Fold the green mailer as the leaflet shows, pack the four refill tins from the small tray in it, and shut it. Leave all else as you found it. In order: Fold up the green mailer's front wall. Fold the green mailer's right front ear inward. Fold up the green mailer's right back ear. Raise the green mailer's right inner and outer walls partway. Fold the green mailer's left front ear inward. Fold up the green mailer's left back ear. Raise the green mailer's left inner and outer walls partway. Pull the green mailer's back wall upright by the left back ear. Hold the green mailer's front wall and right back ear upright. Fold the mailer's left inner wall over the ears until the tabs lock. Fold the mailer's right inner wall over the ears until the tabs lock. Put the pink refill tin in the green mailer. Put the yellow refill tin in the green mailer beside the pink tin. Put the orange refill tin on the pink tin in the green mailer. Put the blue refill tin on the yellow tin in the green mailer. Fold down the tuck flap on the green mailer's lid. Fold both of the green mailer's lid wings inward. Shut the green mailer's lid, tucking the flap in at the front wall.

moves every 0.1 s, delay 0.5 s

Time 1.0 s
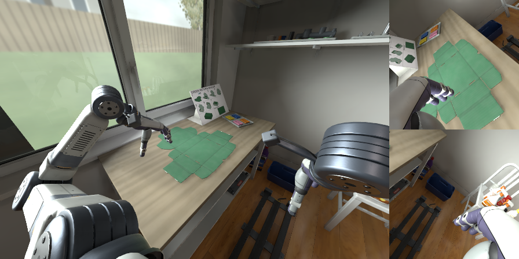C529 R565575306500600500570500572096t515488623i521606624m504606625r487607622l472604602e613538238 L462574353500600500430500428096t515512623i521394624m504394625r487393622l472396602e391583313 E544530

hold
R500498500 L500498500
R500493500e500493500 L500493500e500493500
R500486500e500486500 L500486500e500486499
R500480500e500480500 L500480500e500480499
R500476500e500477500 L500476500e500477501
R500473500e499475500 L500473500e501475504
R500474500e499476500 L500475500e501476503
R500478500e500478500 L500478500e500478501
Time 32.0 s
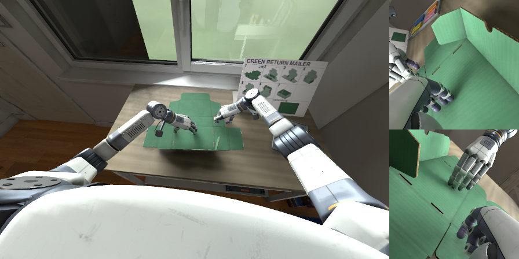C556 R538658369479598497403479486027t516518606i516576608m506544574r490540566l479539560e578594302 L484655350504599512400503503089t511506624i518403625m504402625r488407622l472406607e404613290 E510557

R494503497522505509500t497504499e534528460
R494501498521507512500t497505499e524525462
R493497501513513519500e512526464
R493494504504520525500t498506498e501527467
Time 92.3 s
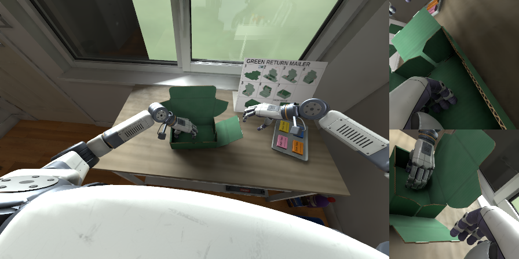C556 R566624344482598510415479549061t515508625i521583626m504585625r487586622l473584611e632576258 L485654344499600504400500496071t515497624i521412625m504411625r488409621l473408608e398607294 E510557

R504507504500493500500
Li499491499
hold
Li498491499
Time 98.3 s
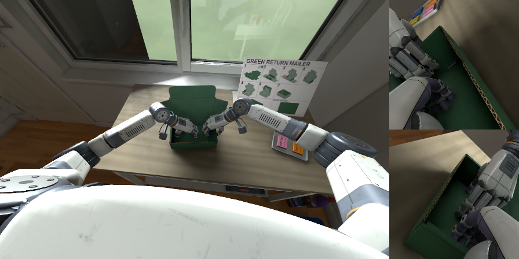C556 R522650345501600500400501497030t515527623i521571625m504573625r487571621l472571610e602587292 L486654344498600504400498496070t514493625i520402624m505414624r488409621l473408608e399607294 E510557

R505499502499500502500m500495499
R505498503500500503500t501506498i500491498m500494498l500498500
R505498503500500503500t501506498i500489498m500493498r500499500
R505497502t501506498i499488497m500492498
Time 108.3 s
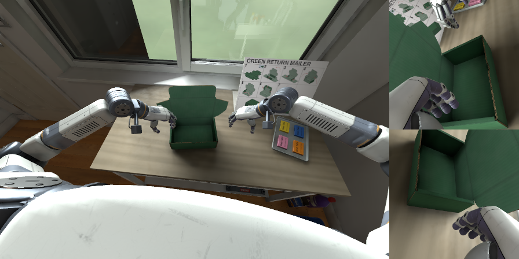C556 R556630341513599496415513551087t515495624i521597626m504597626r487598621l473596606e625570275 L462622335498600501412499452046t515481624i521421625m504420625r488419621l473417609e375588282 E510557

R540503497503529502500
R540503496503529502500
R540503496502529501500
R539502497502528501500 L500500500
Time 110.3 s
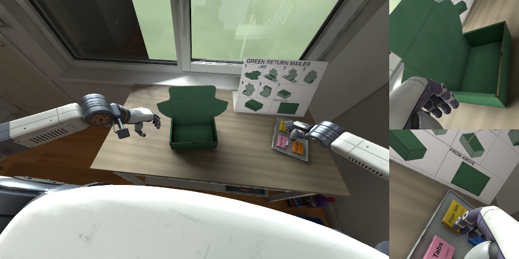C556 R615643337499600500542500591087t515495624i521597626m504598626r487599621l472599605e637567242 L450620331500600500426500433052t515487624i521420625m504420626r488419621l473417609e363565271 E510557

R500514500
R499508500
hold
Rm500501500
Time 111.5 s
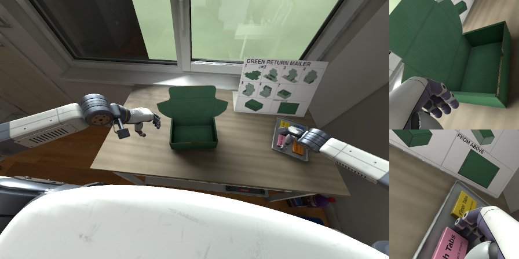C556 R616654337500600501543499590074t515503625i521590626m504593625r487589621l472592608e636572244 L450620331500600500426500433052t515487624i521420625m504420626r488419621l473417609e363565270 E510557

R501493500t500517499i500489500m500494500l500497501
R500485500
R500480500
R500485500m500496500
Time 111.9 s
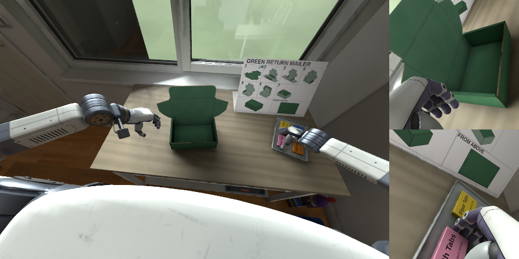C556 R616654337500600501543499590072t516505625i521591626m504592625r487590621l473591608e636572244 L450620331500600500426500433052t515487624i521420625m504420626r488419621l473417609e363565271 E510557

hold
hold
hold
R500488500
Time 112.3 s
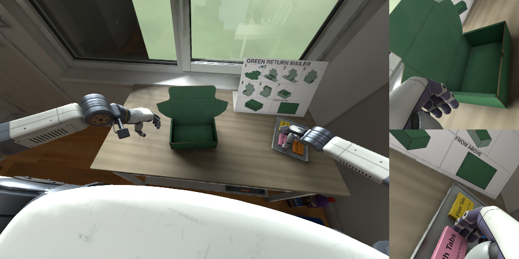C556 R615650337499600500543500590070t516505625i521590625m504591625r488590621l473589609e636571243 L450620331500600500426500433052t515487624i521420625m504420626r488419621l473417609e362565270 E510557

R497476500
R484471502500498500500e502490502
R467474503500496500500
R453482505500495500500
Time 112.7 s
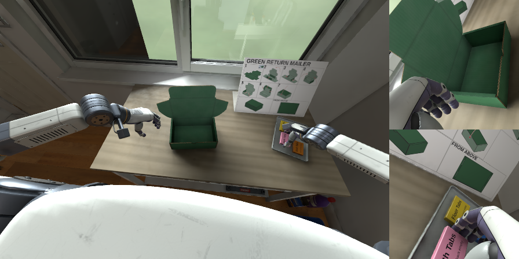C556 R616648337499600500543500590070t516505625i521590625m504591625r488590621l473588609e637569243 L450620331500600500426500433052t515487624i521420625m504420626r488419621l473417609e363565270 E510557

R445491505499494500500
R441494506500493500500
R440495506500493500500e488515533
R440495505500493500500
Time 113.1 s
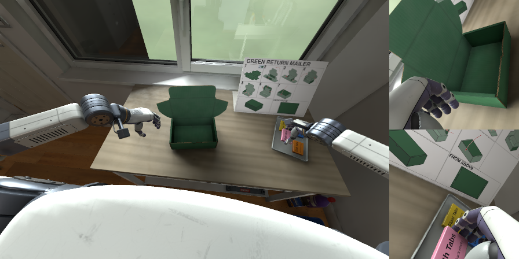C556 R613640337499600500542500591070t516505625i521590625m504591625r488590621l473588609e637566242 L450620331500600500426500433052t515487624i521420625m504420626r488419621l473417609e363565271 E510557

R441495505500494500500
R440496505500494500500
R441496505499493500500
R441496505499493500500e471514540
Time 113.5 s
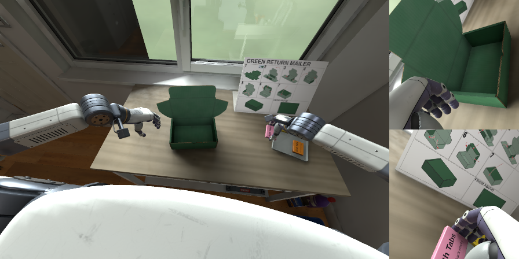C556 R588634339499600501533500594070t516505625i521590625m504591625r488590621l473588609e635571251 L450620331500600500426500433052t515487624i521420625m504420626r488419621l473417609e363565270 E510557

R441496504500493500500e468512539
R441497504500493500500e465512537
R441498503500493501500e461512535
R441498503500494501500e459511533
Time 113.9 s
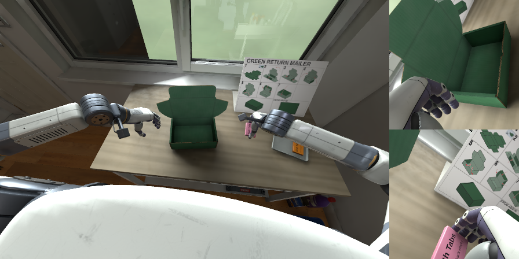C556 R563632341500600500524500597070t516505625i521590625m504591625r488590621l473588609e627578267 L450620331500600500426500433052t515487624i521420625m504420626r488419621l473417609e363565270 E510557

R441498503500494500500e456510531
R440499502500494500500e453508529
R441499502501493500500e453505525
R440500502501493500500e451504522
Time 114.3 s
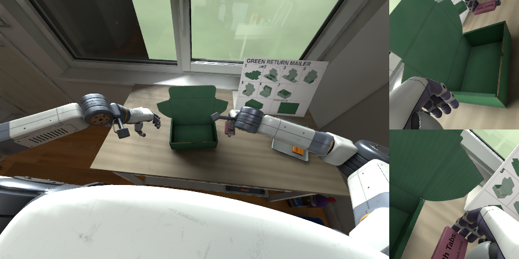C556 R537630343500600500514500599070t516505625i521590625m504591625r488590621l473588609e613584283 L450620331500600500426500433052t515487624i521420625m504420626r488419621l473417609e363565271 E510557

R443504503500494500500e452504518
R454521503500495501500
R468538503
R483547501
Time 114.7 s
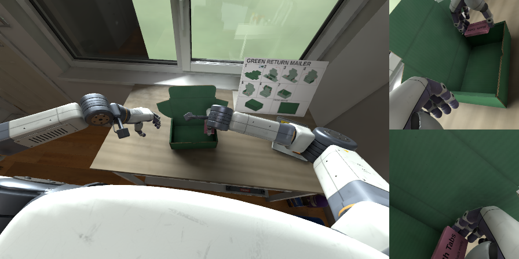C556 R512630344500600500505500600070t516505625i521590625m504591625r488590621l473588609e594588296 L450620331500600500426500433052t515487624i521420625m504420626r488419621l473417609e363565270 E510557

R493546501e491517491
R499537500500499500500e496511493
R500526500t499513500i500493501m500497500r500497500
R500513500t500504500i500498500m500499500r500499500
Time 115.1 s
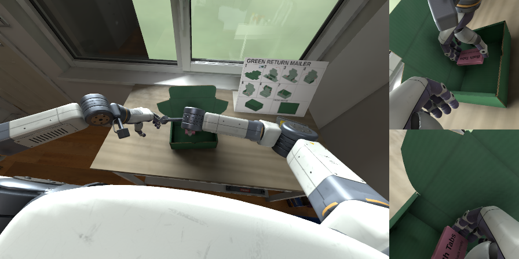C556 R491635345500600500497500600070t516505625i521590625m504591625r488590621l473588609e575591303 L450620331500600500426500433052t515487624i521420625m504420626r488419621l473417609e363565270 E510557

Rt500499500i500501500m500501500r500501500l500501500
R501502499t500497500i500503500m500504500r500503500l500503499
Rt500496500i500505500m500506500r500505500l500505498
Rt500492500i500506500m500509500r500507500l500508497
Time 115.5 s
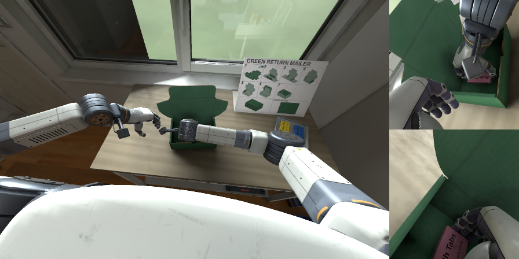C556 R487652345500600499496501600070t516505625i521590625m504591625r488590621l473588609e570598300 L450620331500600500426500433052t515487624i521420625m504420626r488419621l473417609e363565270 E510557

Rt500494500m500510501l499507497
Rm500508501
Rt499500500m501506500l500503499
Rm501505500
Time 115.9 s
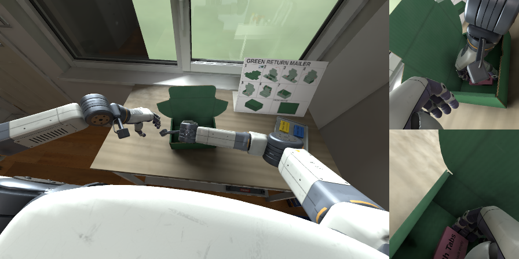C556 R487654345499600500496500600075t516502625i521593625m504592625r487592621l473590609e569599299 L450620331500600500426500433052t515487624i521420625m504420626r488419621l473417609e363565271 E510557

hold
hold
R501489500m500502500
R502475500m500501500
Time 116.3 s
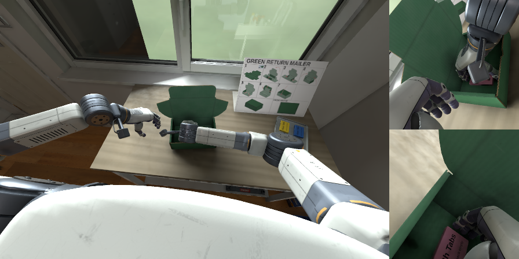C556 R487654345499600500496500600088t516496624i521598625m504599625r487598621l472595607e569599299 L450620331500600500426500433052t515487624i521420625m504420626r488419621l473417609e363565271 E510557

R503459500m500496500e506484510
R506451498500501500500m500495500e508480512
R519453498500502500500e518480508
R534463499500503500500
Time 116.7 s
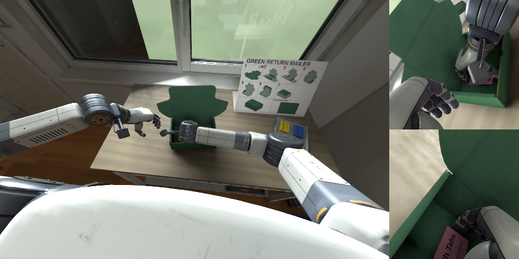C556 R487654345500600500496500600089t515496624i521598625m504602625r487598621l472598606e569599299 L450620331500600500426500433052t515487624i521420625m504420626r488419621l473417609e363565271 E510557

R550480500499505500500
R559494499499506500500
R563501499500506500500e551494477
R562502499500506500500e550491474
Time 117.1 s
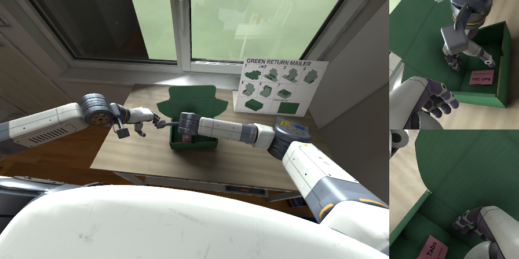C556 R489636345499600501497499600088t515496625i521598625m504599625r487598621l473598606e572593303 L450620331500600500426500433052t515487624i521420625m504420626r488419621l473417609e363565270 E510557

R562503499499506499500e547490471
R561503500499506499500e543489469
R562503502500506500500e541488466
R562502503500506500500e538487465
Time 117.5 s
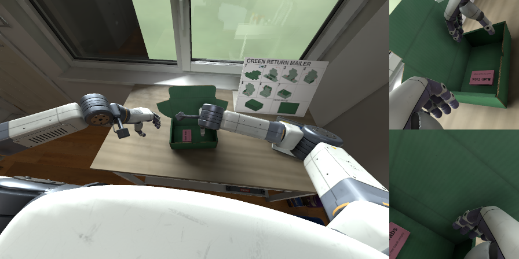C556 R510629344499600500504500600087t515496625i521598625m504598625r487598621l473598606e588589299 L450620331500600500426500433052t515487624i521420625m504420626r488419621l473417609e362565270 E510557

R562503505500507500500e534485466
R561502507500507500500
R561503509500506500500
R562503511500506499500
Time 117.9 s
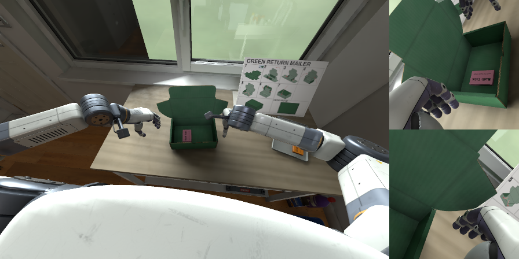C556 R537630345499600500513500599087t515496625i521598625m504598625r487598621l473598606e608585287 L450620331500600500426500433052t515487624i521420625m504420626r488419621l473417609e363565270 E510557

R561503512500506500500
R561503512500506500500e513486480
R562503513500507500500e511487483
R561503513500507500500e508490487
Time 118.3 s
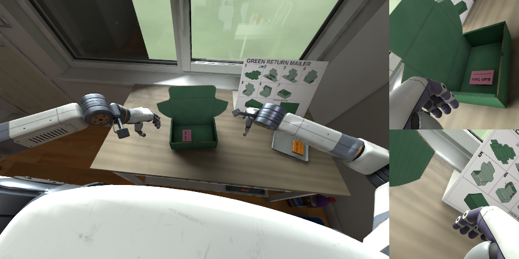C556 R563631347499600500522500598087t515496625i521598625m504598625r487598621l473598606e623579273 L450620331500600500426500433052t515487624i521420625m504420626r488419621l473417609e363565270 E510557

R560503512501506499500e506492490
R561503512501506499500
R557507512500506500500
R551512511500506500500
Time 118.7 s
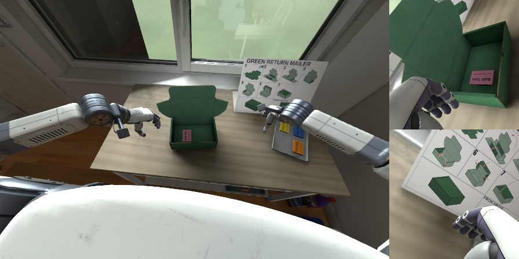C556 R589633352499600500531500595087t515496625i521598625m504598625r487598621l473598606e630574262 L450620331500600500426500433052t515487624i521420625m504420626r488419621l473417609e363565270 E510557

R533520507
R514525503
R502518500
R499507500
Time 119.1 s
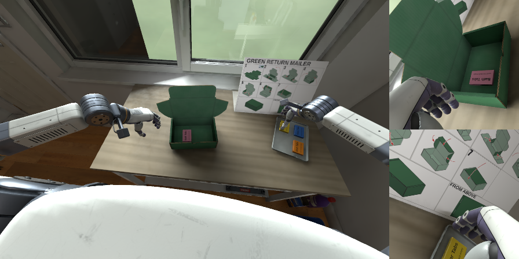C556 R615634358499600500539500592087t515496625i521598625m504598625r487598621l473598606e633570258 L450620331500600500426500433052t515487624i521420625m504420626r488419621l473417609e363565271 E510557

hold
hold
R500507500
R500515501
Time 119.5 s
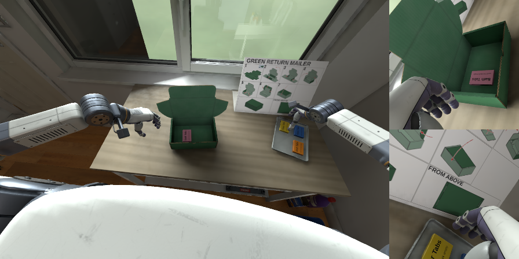C556 R627642360499600500543501590087t515496625i521598625m504598625r487598621l473598606e632572259 L450620331500600500426500433052t515487624i521420625m504420626r488419621l473417609e362565270 E510557

R500520501
R500521501
R500519500
R500515500
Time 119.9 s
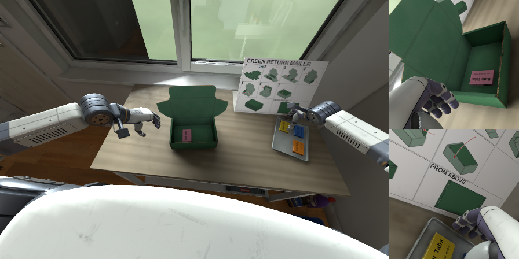C556 R627643360499600500543500590087t515496625i521598625m504598625r487598621l473598606e632573259 L450620331500600500426500433052t515487624i521420625m504420626r488419621l473417609e363565271 E510557

R500507500
hold
hold
R500502500t500505500i500494500m500494500r500493500l500497501
